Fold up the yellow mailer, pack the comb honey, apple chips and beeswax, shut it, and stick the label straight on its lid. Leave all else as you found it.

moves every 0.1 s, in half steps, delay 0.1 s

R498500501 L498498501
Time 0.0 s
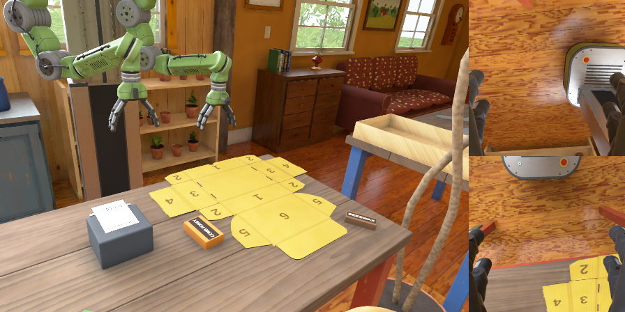C524 R419594521500600500587500549126t518426647i518574647m482574647r482426647e349552543 L489609576500600500413500451126t518574647i518426647m482426647r482574647e415549597

hold
Re500498500 Le500514500
L500500500
R500498500
hold
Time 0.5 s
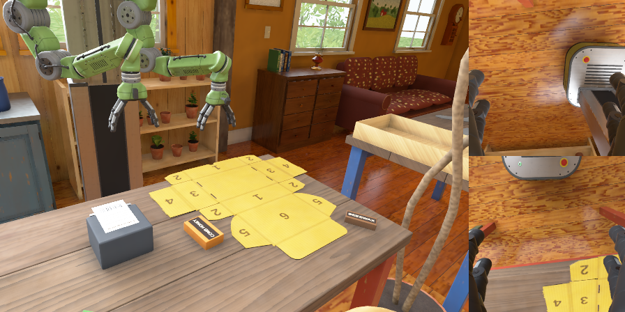C524 R419594521500600500587500549126t518426647i518574647m482574647r482426647e349552543 L489609576500600500413500451126t518574647i518426647m482426647r482574647e415551597

hold
hold
B501502500
B505508502
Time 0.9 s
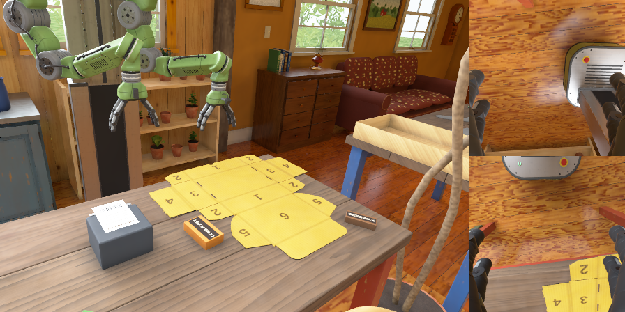C524 R419594521500600500587500549126t518426647i518574647m482574647r482426647e349552543 L490609576500600500413500451126t518574647i518426647m482426647r482574647e416551597

B511517505
B518527508
Le498506501 B523537511
Le498508501 B528544513
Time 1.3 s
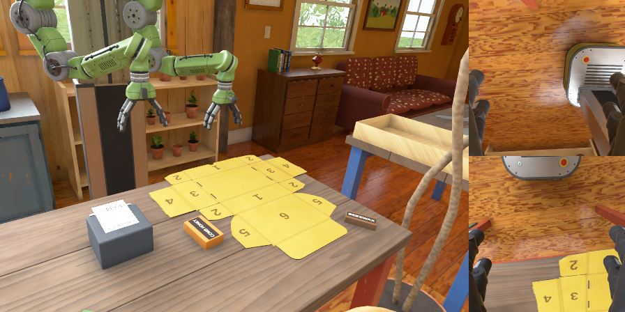C524 R433594521501600500586499551126t518426647i518574647m482574647r482426647e363552542 L502609578501600500414501449126t518574647i518426647m482426647r482574647e429551597

B531550514
R502500501 B533553515
B534554515
Le498506501 B534553515
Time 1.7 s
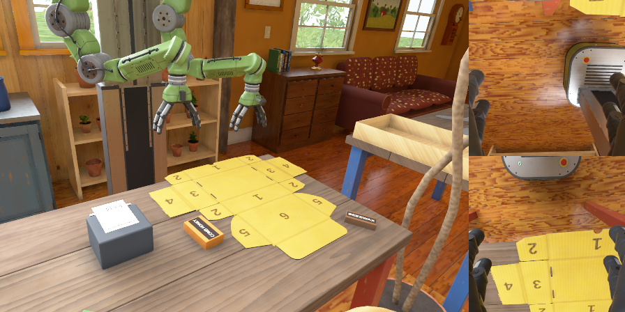C524 R460594522500600500584500554126t518426647i518574647m482574647r482426647e384552540 L527609581500600500416500446126t518574647i518426647m482426647r482574647e448551598

B531550515
B528546514
B524539511
B520531509
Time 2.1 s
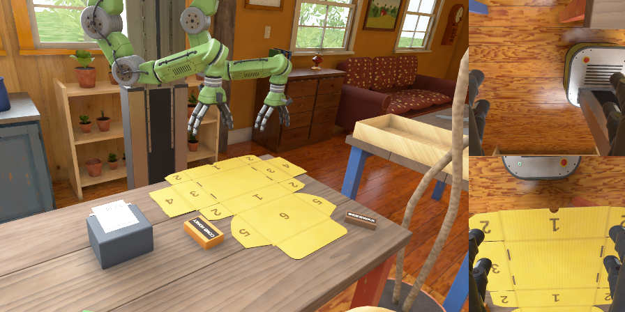C524 R489594525500600500582500558126t518426647i518574647m482574647r482426647e412552540 L553609587500600500418500442126t518574647i518426647m482426647r482574647e474552600

B514521506
B507511503
hold
hold
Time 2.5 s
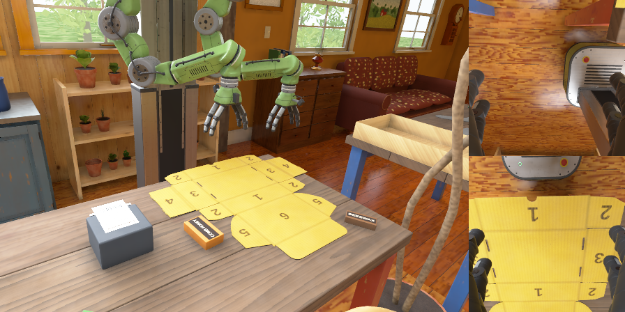C524 R499594526499600500581500559126t518426647i518574647m482574647r482426647e425552540 L562610589499600500419500441126t518574647i518426647m482426647r482574647e485551601

hold
hold
hold
hold
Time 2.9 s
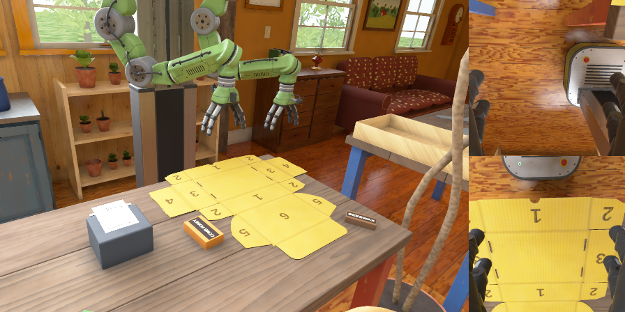C524 R497594526500600500581500559126t518426647i518574647m482574647r482426647e425552540 L561609589500600500419500441126t518574647i518426647m482426647r482574647e485552601

hold
hold
hold
hold
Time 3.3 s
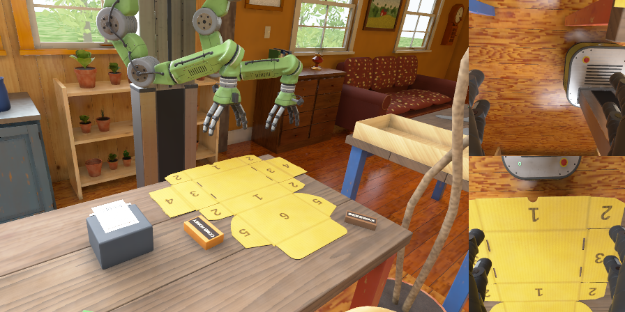C524 R499594526500600500581500559126t518426647i518574647m482574647r482426647e425552540 L562609589500600500419500441126t518574647i518426647m482426647r482574647e485552601

hold
hold
hold
hold
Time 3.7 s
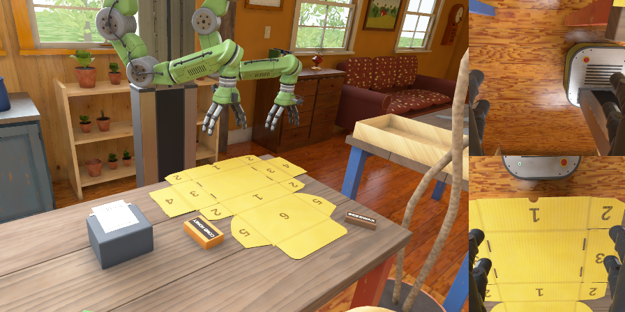C524 R498594526500600500581500559126t518426647i518574647m482574647r482426647e425552540 L561609589500600500419500441126t518574647i518426647m482426647r482574647e485552601

hold
hold
hold
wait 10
R494500498498490499500t500502500i500498500m500498500r500502500 L511498480
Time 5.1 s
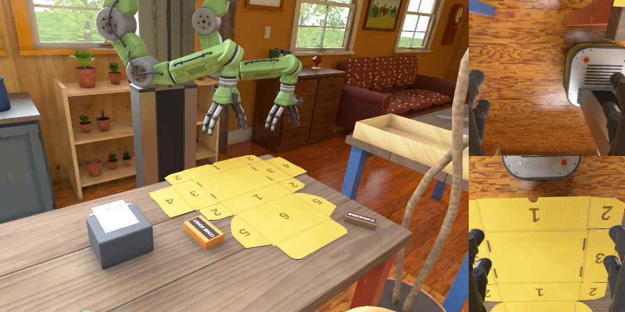C524 R498594526500600500581500559126t518426647i518574647m482574647r482426647e425552540 L561609589500600500419500441126t518574647i518426647m482426647r482574647e485552601

R490500497498480499500t500507502i500490503m500490503r500510503 L526498457500502500500
R488500497496472501500t500502500i500498500m500498500r500502500 L531496436500508500500
R487498495496466501500t500503499i500497499m500497499r500503499 L533494420500512500500t500499500i500501500m500501500r500499500
R485498496496464501500t500502499 L527492412498516499500t500495502i500507503m500507503r500493503
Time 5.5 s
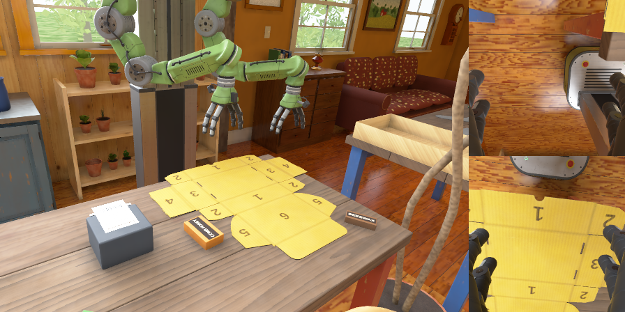C524 R497594526500600498570502571122t518430647i518568648m482568648r482432648e424552540 L567609579500600501417500444126t518574647i518426647m482426647r482574647e492552601

R483500495496464501500t500505499i500496499m500496499r500504499 L519490410498520499500t500498500i500502500m500502500r500498500
R483500495494464500500t500504500i500496500m500496500r500504500 L505488410498526499500t500496501i500507502m500507502r500493502
R483500495494464500500t500506500i500493500m500493500r500507500 L495486408498532499500t500488503i500518504m500518504r500482504
R483500495496464501500t500508500i500495500m500495500r500505500 L489486408498534499500t500499500i500501500m500501500r500499500
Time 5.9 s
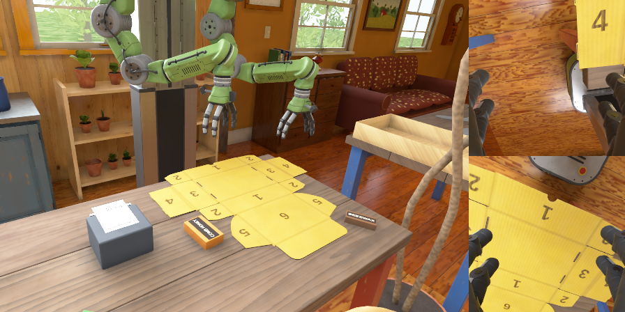C524 R493594524500600494547505588113t518435647i518564647m482564647r482436647e420551541 L570607558500600501409500460121t518569648i518432648m482432648r482568648e503551597

R485498496496464501500t500509500i500494500m500494500r500506500 L485484409498536499500t500492501i500512502m500512502r500488502
R485498496496464501500t500508500i500495500m500495500r500505500 L482484411498538499500t500505497i500491496m500491496r500509496
R483500495496464501500t500506500i500493500m500493500r500507500 L478484411498538499500t500497500i500504500m500504500r500496500
R483500495494466500500t500506500i500495500m500495500r500505500 L468482415498540501500t500485501i500521501m500521501r500479501
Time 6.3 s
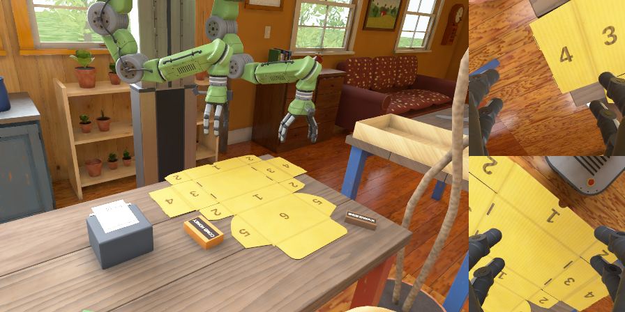C524 R490594523502600491521508597095t518446647i518557647m482557647r482443647e416550542 L567604538500600501401500487111t518565648i518438649m482438649r482562649e509550590

R483500495494464500500t500506500i500494500m500494500r500506500 L462482418498544501500t500500499i500498498m500498498r500502498e514496462
R482500497496464501500t500506500i500495500m500495500r500505500 L457482420500546500500e510498461
R482500497496464501500t500505500i500493500m500493500r500507500 L454480422500546500500t500507497i500487496m500487496r500513496e507494458
R485500496496464501500t500505497i500495500m500495500r500505500 L449480425498546501500t500501499i500495498m500495498r500505498e504490462
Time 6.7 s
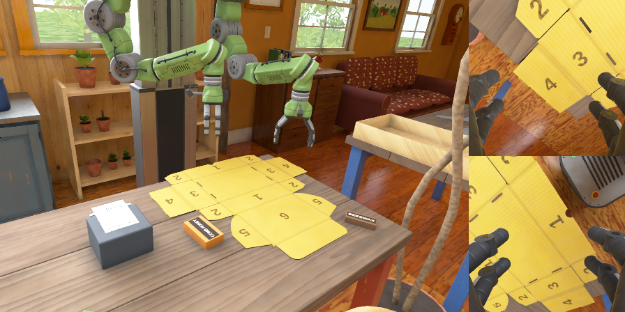C524 R487594522504599488494512599081t518453647i518550647m482550647r482450647e411550543 L559600520500600501402500520108t518563647i518439648m482439648r482561648e512549581

R485500496496464501500t500505495i500493498m500493498r500507498 L447480428498548501500t500498500i500500499m500500499r500500499e499490463
R485498496494464498500t500506494 L444480431500548500500i500502500m500502500r500499500e498488460
R483498495494464498500t500506493i500493494m500493494r500507494 L443480433500548500500t500497500r500498500
R483500495496464501500t500505493i500495493m500495493r500505493 L441480433498548501500t500495500i500505501m500505501r500495501
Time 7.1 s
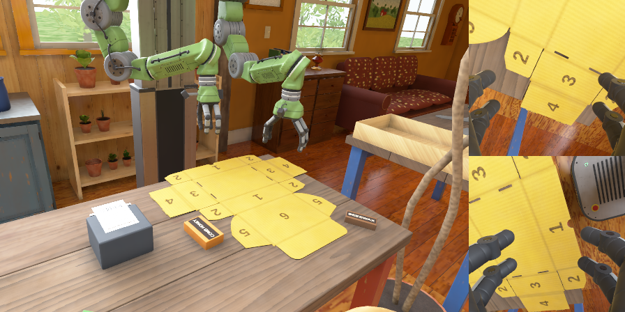C524 R484594520508599486467516593066t518461641i518542645m482542645r482458645e406549544 L547596504501600501416500554107t518562647i518438647m482438647r482562647e512546572

R485500496496466501500i500494490m500494490r500506490 L442482437498546501500t500487501i500517502m500517502r500482502
R486500496496470501500 L452484448499540502500t500499500i500501500m500501500r500499500
R490500499496478501500i500496493m500496493r500504493 L463486459500530500500t500490500i500517500m500517500r500483500
R494500500498488499500i500497495m500497495r500503495 L479492478498516499500t500505499i500494498m500494498r500507498
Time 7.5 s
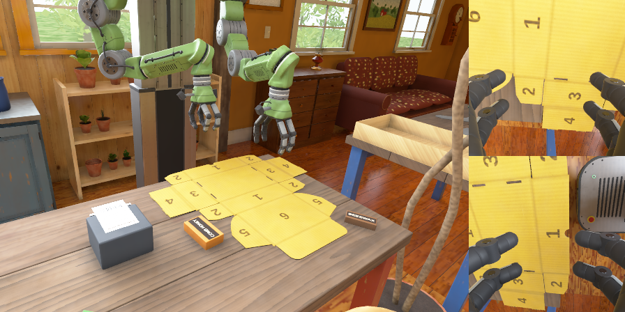C524 R481595519511598485445518582054t518465635i518535634m482535634r482465634e401548545 L536593491500600501438499578091t518554647i518447648m482447648r482553648e511543563

Rt500504503i500491498m500491498r500509498
Rt500514499i500480493m500480493r500520493 Lr500510499
Rt500501498i500501500m500501500r500499500
Rt500500495i500503499m500503499r500497499 Li500498500m500498500
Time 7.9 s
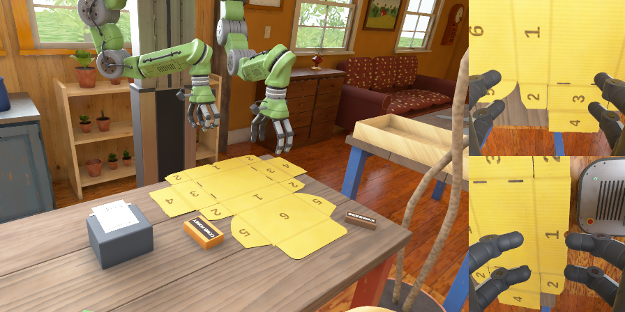C524 R480595519512598485442519580032t518473635i518521629m482521629r482479629e399548546 L534592489500600500441500581098t518558647i518443646m482443646r482557647e510542561

Rt500495497i500511502m500511502r500489502
R499498502t500498498 L499498502
Rt500499499 L499498504
hold
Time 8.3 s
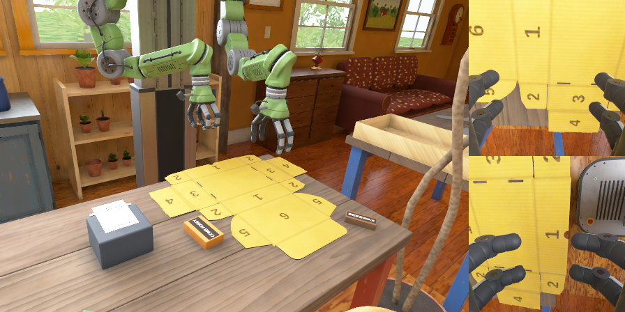C524 R480594519511598485443519580047t518468632i518531630m482531630r482469630e399548545 L534592489500600500441500581100t518558646i518442646m482442646r482558647e510542561

Rt500500499
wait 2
R499504502 L499502502
R499514502e500506500 L499512502e501516496
R499526502e500522500 L499526502e501532496
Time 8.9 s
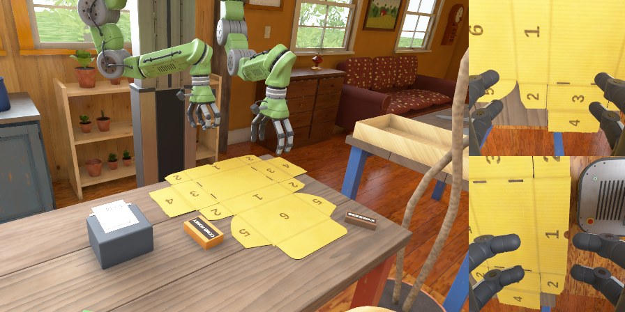C524 R480595519511598485443519580048t518468630i518532630m482532630r482468630e399548545 L534592489500600500441500581100t518558646i518442646m482442646r482558647e510542561

R499538502e502540501 L499538502e501544498
R499548502e500548500 L499548502e501548498
R499556502e500550500 L499556502e500550500
R498554501e500548500 L499552502e500548500
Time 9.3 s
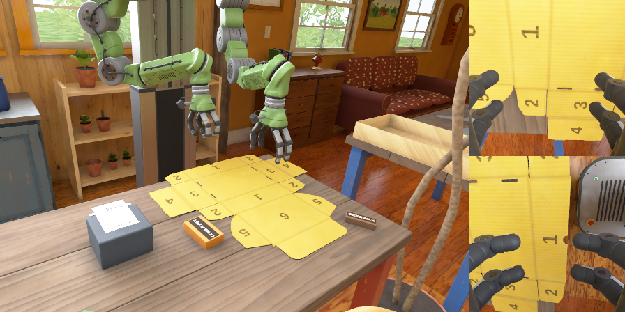C524 R480605519511598485443519580048t518468630i518532630m482532630r482468630e399558545 L534603489500600500441500581100t518558646i518442646m482442646r482558647e510554561

R499546502e500546500 L499546502e501546498
R499544502e502546501 L499544502e501544498
R499542502e502544501 L499542502e501544498
R499542502e502544501 L499542502e501544498
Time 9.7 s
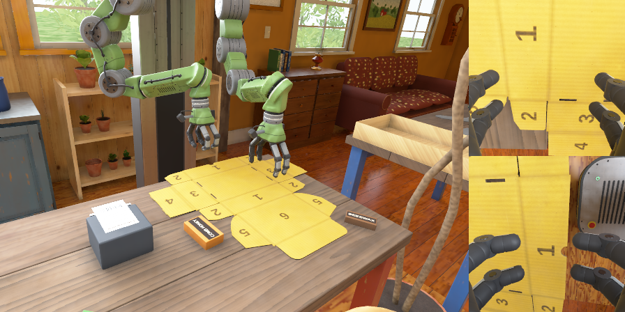C524 R480615519511598485443519580048t518468630i518532630m482532630r482468630e399566545 L534612489500600500441500581100t518558646i518442646m482442646r482558647e510562561

R499544502e502544501 L499542502e501544498
R500540500e502544501 L499540502e501542498
R500528500e502540499 L499528502e501538496
R499514502e502524499 L499514502e501524496
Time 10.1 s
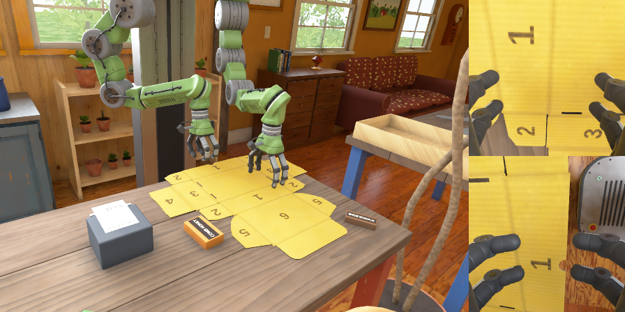C524 R480624519511598485443519580048t518468630i518532630m482532630r482468630e399575546 L534622489500600500441500581100t518558646i518442646m482442646r482558647e510571561

hold
hold
hold
hold
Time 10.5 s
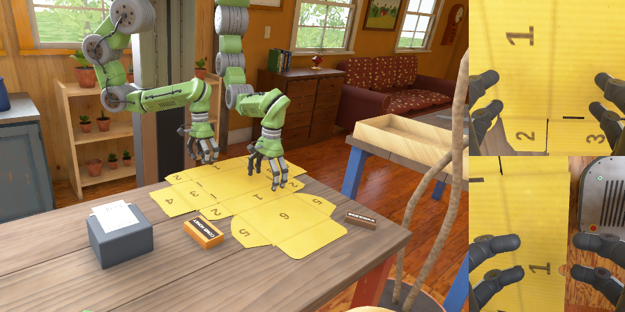C524 R480626519511598485442519580048t518468630i518532630m482532630r482468630e399578545 L534623489500600500441500581100t518558646i518442646m482442646r482558647e510574561

R499502502 L499502502
R499510502 L499518502
R499518502 L499534502
R498520501 L499536502
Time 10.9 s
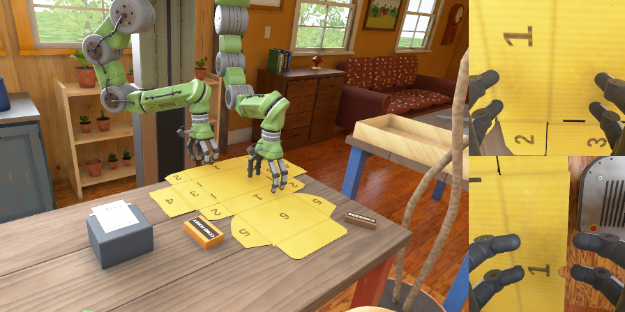C524 R480627519511598485443519580048t518468630i518532630m482532630r482468630e399578545 L534626489500600500441500581100t518558646i518442646m482442646r482558647e510575561

R499520502 L499530502
R499512502 L499524502
L498534506
L497540505
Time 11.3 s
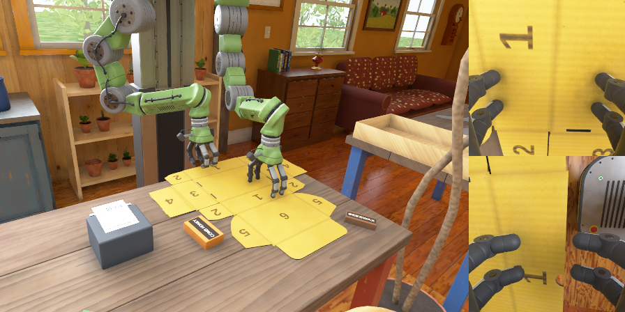C524 R480631520512598485443519580048t518468630i518532630m482532630r482468630e399579546 L535630488501600499441501581099t518558646i518443646m482442646r482560646e511576561

L497546505i500497501r500497502
L496548507r500496502
R503502495 Lt500498501m500498501r500494503
Li500495500
Lt500497502m500497501r500493503
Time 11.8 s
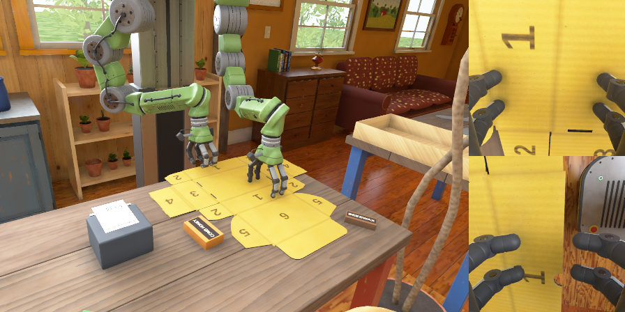C524 R480631520512598485443519580048t518468630i518532630m482532630r482468630e399579546 L535630488501600499441501581099t518560646i518445646m482444647r482562645e511575561

Lt500497501i500494500r500492503
Lt500496501i500493500m500496500
R505502495 Li500493500r500491503
R506502491 L496548507501500502500t500496501i500493500m500496500
R506502491 Li500492500m500496500r500490503
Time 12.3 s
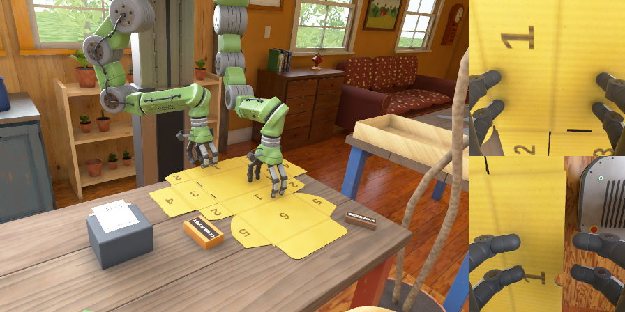C524 R480631520512598485443519580048t518468630i518532630m482532630r482468630e399579546 L535630488501600500441501581099t518559647i518444647m482443647r482561646e511575560

Lt500496501
Li500492500m500495500r500490503
Lr500489503
R503502495499502502500 Li500491500
R504506491499510502500 L496550507t500496500r500488502
R505510489499516502500 L496550509502502501500m500497499
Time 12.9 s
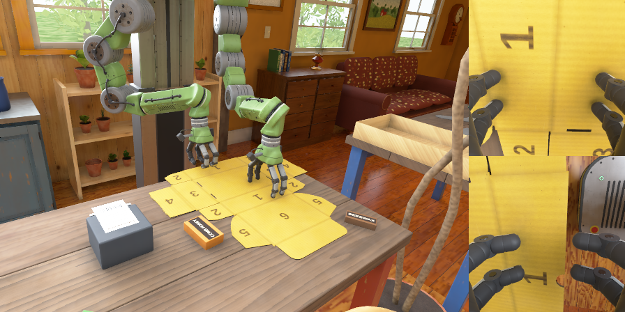C524 R480631519511598484443519580048t518468630i518532630m482532630r482468630e400580546 L535630488500600499441501581099t518559647i518443647m482441647r482560646e511575560

R504514491495514511500 L494550509i500491499m500501499
R505516495491508520500 L494548509502504501500i500491499m500503500r500488503
R506508491492512514500 L496548509r500488503
R504504486497524505500 Li500494500
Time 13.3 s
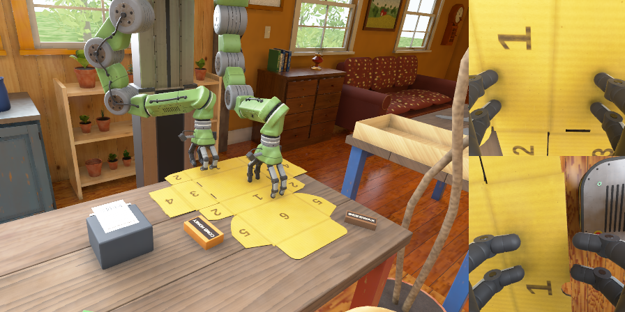C524 R480633518501598478450519584048t518468630i518532630m482532630r482468630e406580543 L534630489500600500442500582102t518557646i518440646m482440646r482559646e511575561

R500502484499544502500 Li500495500m500502501
R498502483502554499500m500497500 Lt500498501m500503501r500488504
R500498484505536483500m500494500 Li500496500r500488504
R502496486506514469500m500490499 Lt500499501i500497500m500504501
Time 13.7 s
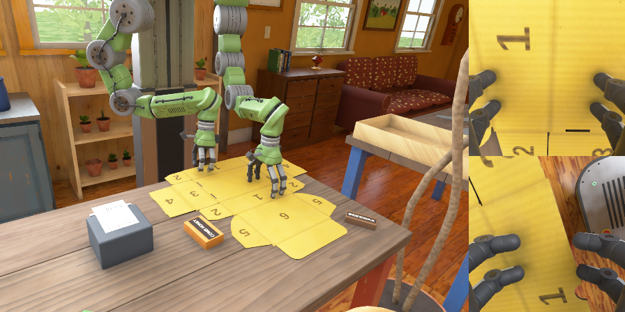C524 R479633517494598479475519595048t518468630i518532630m482539631r482468630e408581543 L534630489500600500442500582102t518556646i518439646m482439646r482558646e511575561

R503496488508502461500m500487498 Li500498500m500505501
R504494491508496461500m500485497 Lt500500501
R506494491508490463500m500484497 Lt500498500i500504501m500507501r500491501
R509494490506484469500m500483497 Lt500493501i500512502m500513502r500487502
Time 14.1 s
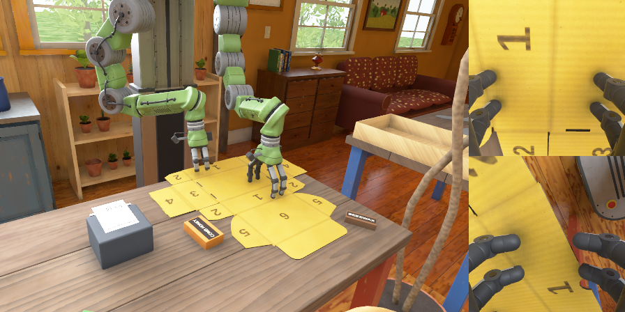C524 R479632516519597485483518597048t518468630i518532630m482540632r482468630e395581549 L534630489500600500442500582102t518557647i518439646m482440646r482559647e511575560

R514494487506472479500m500482496 Lt500489501i500519502m500519502r500480501
R518496486504462486500m500482496 Lt500489501i500518502m500518502r500481502
R520498487502458492500m500482495 Lt500491501i500515502m500515502r500484502
R520496489499458498500m500482495 Lt500493501i500510501m500511501r500487502
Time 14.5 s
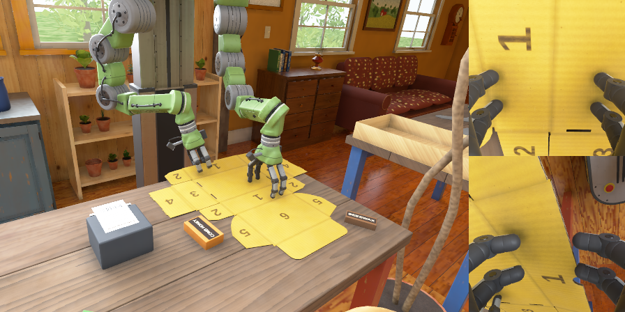C524 R480632516536593496466517592048t518468630i518532630m482536632r482468630e392580556 L534630488500600499442501582098t518557647i518443647m482443647r482559646e511575561

R520494493495446505500m500483494 Lt500496501i500506501m500507501r500490502
R523490500489434512500m500484494 Lt500497501i500504501m500505501r500493502
R522482502476438521500 Lt500498500m500504500r500494501
R520478503464452526500i500497500 Lt500499500i500502500m500502500r500495501
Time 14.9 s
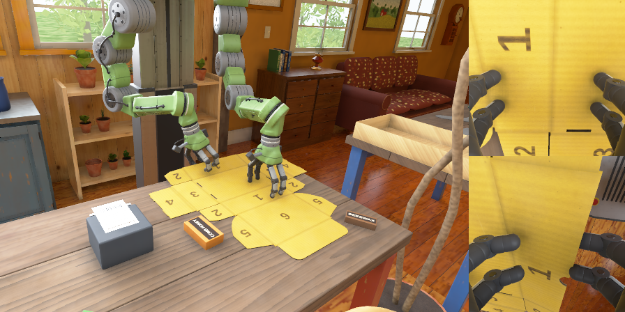C524 R483631517532595506432519570050t518468630i518534631m482529630r482468630e399581553 L534630488500600499442501582097t518557647i518444647m482444647r482559646e511575561

R515484500475472518500m500492497
Ri500494498m500495499 Li500501501m500501501r500496502
R508498494498498501500i500493497m500498501 Lt500499501
Ri500492497m500500502 Li500500501m500500501
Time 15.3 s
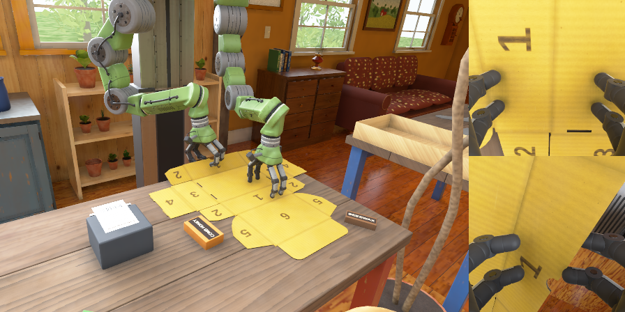C524 R484628518520598496415519550052t518468630i518536632m482523627r482468630e402581547 L534630488500600499442501582097t518557646i518444646m482444646r482560645e511576561

Ri500491496m500502502 Lt500500501
R511496490499500502500m500504503 Lr500497501
R518484478495508505500i500490496m500505503
R524472465490516506500m500506503
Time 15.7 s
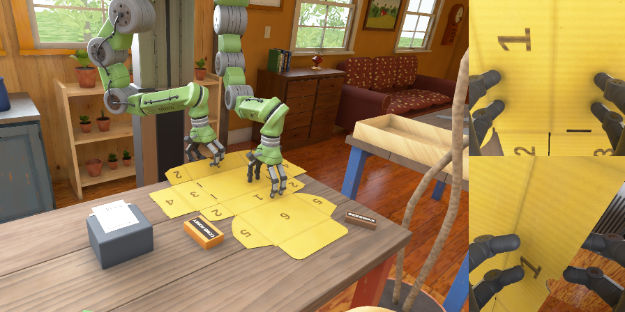C524 R484628518519598495415519550051t518468630i518535631m482525628r482468630e402581547 L534630488500600499442501582097t518557646i518444646m482444646r482559646e511575561

R528468456493520504500i500490497m500505502
R532470450497522503500m500504500
R536478443499528502500
R537490437501534502500i500491498
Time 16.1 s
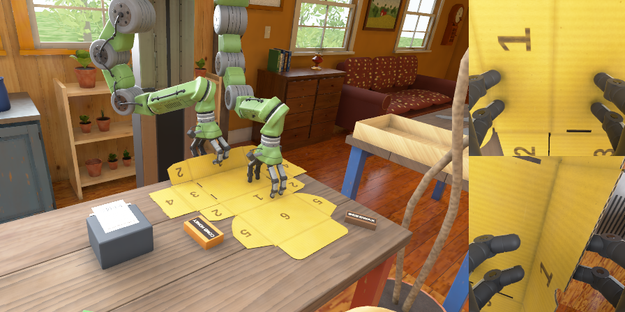C524 R489621509515598487425519563048t518468630i518532630m482531631r482468630e414580543 L534630488500600499442501581097t518557646i518444646m482443646r482559645e511576561

R538496435503532503500
R537502437505528503500
R536516441503516503500i500494499
R534528449i500494499
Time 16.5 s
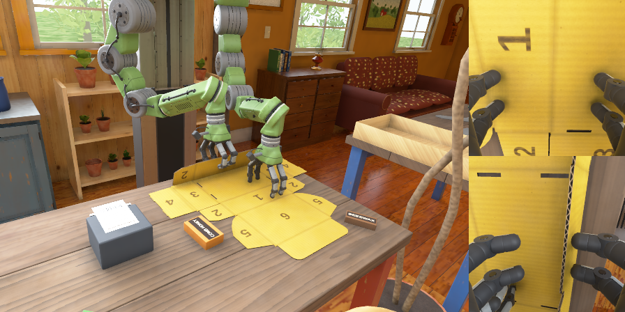C524 R495620498510599488440516578046t518468630i518531630m482532631r482468630e424580539 L534630488500600499442501581097t518557646i518444646m482443646r482560645e511576561

R526530463
R519524476498500499500i500495500
R513520483
R507516487m500495501
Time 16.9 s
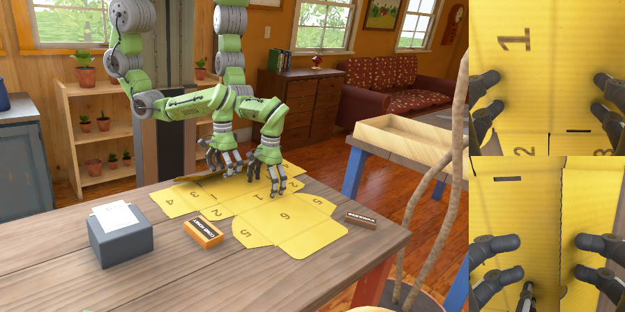C524 R500624492509599488441515580050t518468630i518534629m482536630r482468630e430581535 L534630489500600499442501581097t518556646i518442646m482442646r482558645e511575561

R497494503i500491501
R484470521m500494501
R472460536i500492501
R464462542m500499500
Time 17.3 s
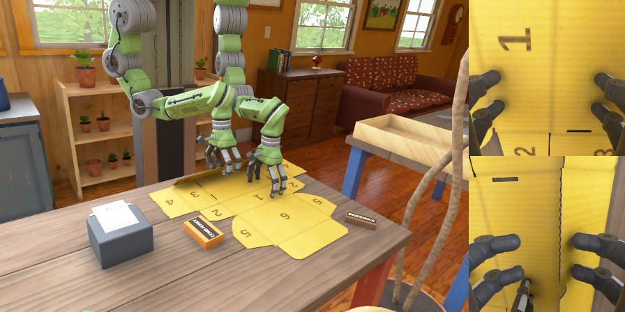C524 R497619495509599487441516579044t518468630i518528630m482531631r482468630e425580538 L534630488500600499442501581097t518558646i518444646m482444646r482560645e511576561

R462464534i500498500m500501500
R464468518
R478482507i500501500
Ri500505500m500501500
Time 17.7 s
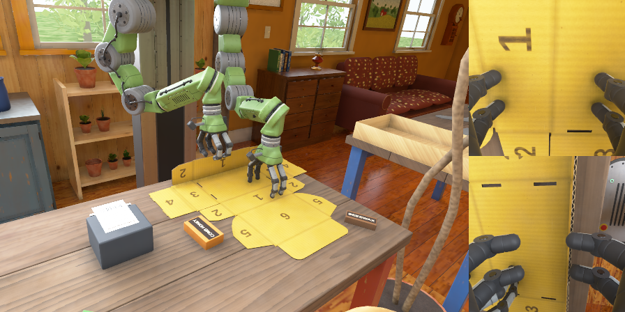C524 R490612502510599487441517579042t518468630i518526631m482531631r482468630e419578541 L534630488500600499442501581097t518558646i518444646m482444646r482560645e511576561

R503502497i500506500
hold
hold
hold
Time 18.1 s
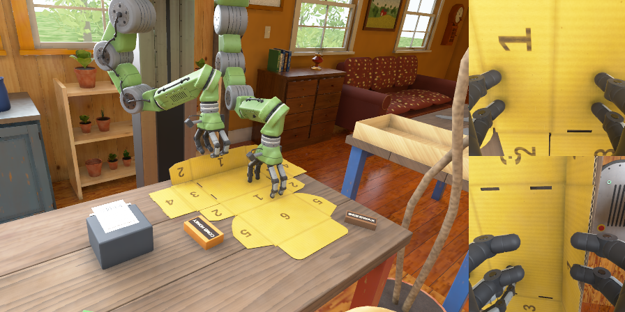C524 R489611502510599487441516579047t518468630i518531631m482532631r482468630e419577541 L534630488500600499442501581097t518558646i518444646m482444646r482560645e511576561

hold
R502504499
hold
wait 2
R479506503501500502500 L497528510502498501500
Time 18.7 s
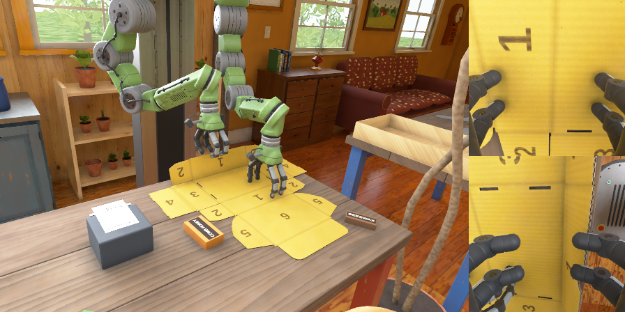C524 R488612502510599487441516579048t518468630i518532631m482532631r482468630e418577541 L534630488500600499442501581097t518557646i518444646m482444646r482560645e511576561

R450508510501500504500 L497508510502496501500
R426510516498500506500 L492494514
R408512521496500507500 L481484524
R400512526496500509500 L461482546t500501499i500499500m500499500r500501500
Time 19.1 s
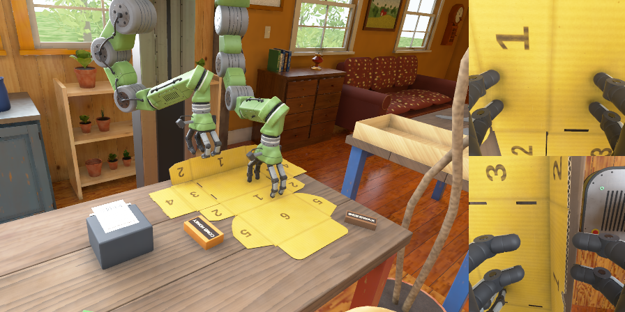C524 R476614504507599487441515579048t518468630i518532631m482532631r482468630e405576548 L533629490500600500441500581098t518557647i518443647m482443647r482557646e509576564

R397512529497500510500 L443490566
R400514527497500510500 L440498571t500501500m500499500
R406518521497500510500e437496552 L446506564e484504537
R420540506496500514500 L464516544
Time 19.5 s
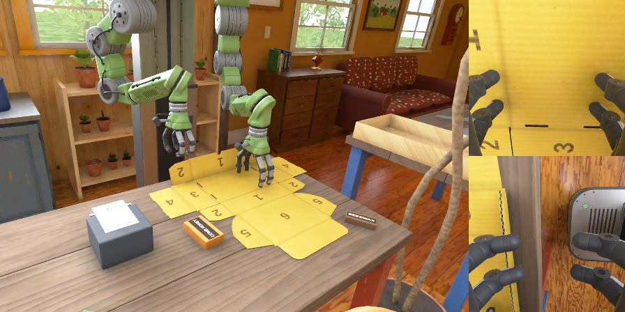C524 R456616509501599485440513579048t518468630i518532631m482532631r482468630e392573557 L523627501500600499441501580100t518558646i518442647m482442647r482558646e504579575

R441560489497502518500 L484522523
R471564478498502514500 L494526507
R502552469e510508503 L499526502e500516500
R530518450499500496500 L499532504t500499500
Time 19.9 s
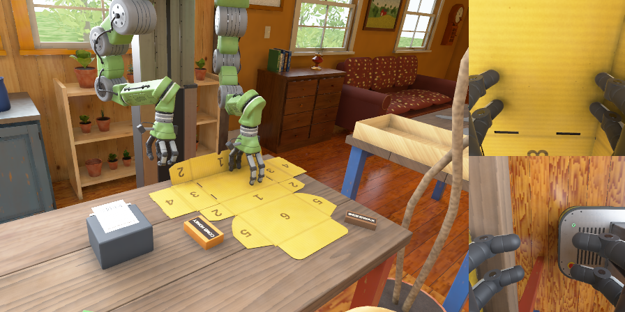C524 R443628507492598483439509579048t518468630i518532631m482532631r482468630e389575564 L518630507500600499441501580101t518559647i518442647m482443647r482559646e502581581

R549486432503500488500 L499538504m500499500r500499501
R558476437505498483500 Lr500498502
R562480454503498480500
R567484472503500482500 L497538505t500497500i500498500m500498500
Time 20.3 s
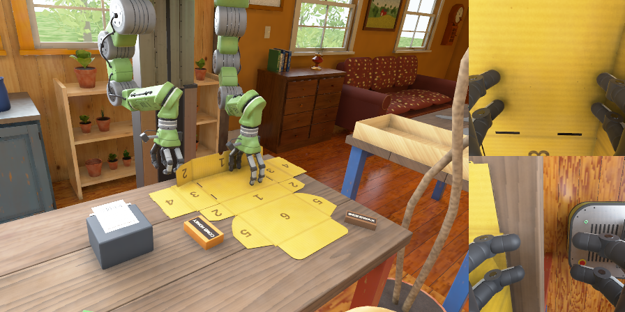C524 R452626496499599484440512579048t518468630i518532631m482532631r482469630e400578560 L519630507500600499441501580101t518560646i518443646m482443646r482560645e502581581

R568486487502500484500 Lm500497500r500496502
R559492505 Lt500496501r500496503
R549498519t500502500i500498500m500498500r500501500 Lt500496501i500497501
R538502522t500503500i500495499m500495499r500505499 Lm500497501r500495503
